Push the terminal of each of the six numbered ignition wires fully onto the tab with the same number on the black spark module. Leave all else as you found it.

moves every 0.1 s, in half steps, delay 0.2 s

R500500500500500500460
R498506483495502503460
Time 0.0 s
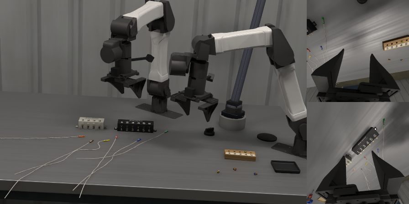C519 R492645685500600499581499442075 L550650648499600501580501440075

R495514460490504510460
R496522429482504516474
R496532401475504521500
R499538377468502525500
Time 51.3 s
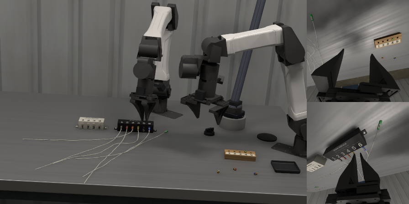C519 R511664674488595471591499459013 L558649642499600501580501440075

R569520501492538498500
R549520501494522499500
R532518503498508500500
R518512500
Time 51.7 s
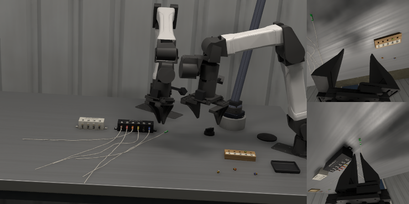C519 R524667676485595472583497445013 L558649642499600501580501440075

hold
hold
R499502496498502502500
R497502495
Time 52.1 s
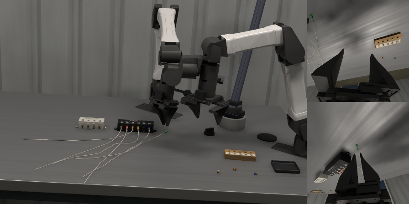C519 R526668677486595472583496445013 L558649642499600501580501440075

R497508487494502501500
R496516481492502500500
R498526481
R499530485494502501500
R498528489
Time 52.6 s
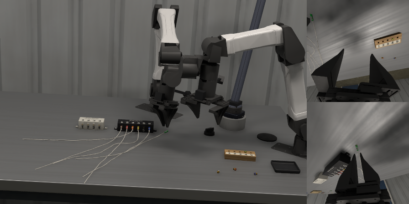C519 R526670676486595472583496444013 L558649642499600501580501440075

R499524494496502501500
R498518500498502502500
R497514503502502502500
R497510503
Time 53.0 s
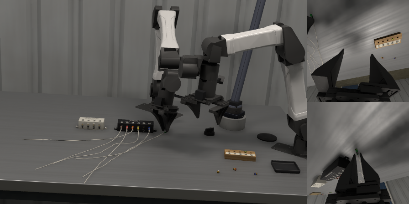C519 R526673676486595471583496444013 L558649642499600501580501440075

hold
hold
R496506501502502502487
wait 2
R500506500
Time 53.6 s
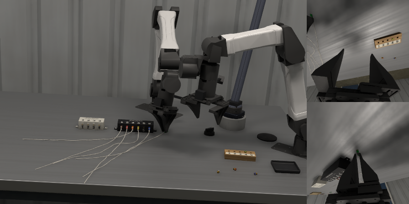C519 R526674677485595472583497445004 L558649642499600501580501440075

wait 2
R498490518508496500500
R497472530514486501500
R493450523514464501500
R483436502510438502500
R460444460502418502500
R435460424493406505500
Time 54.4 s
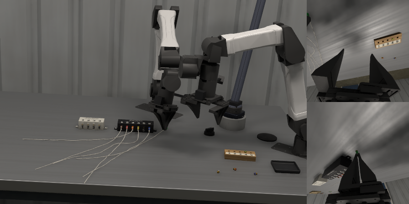C519 R525670677486595473586498449004 L558649642499600501580501440075

R418482411493410505500
R415496415492420506500
R424506427492438506500
R440514441493454505500
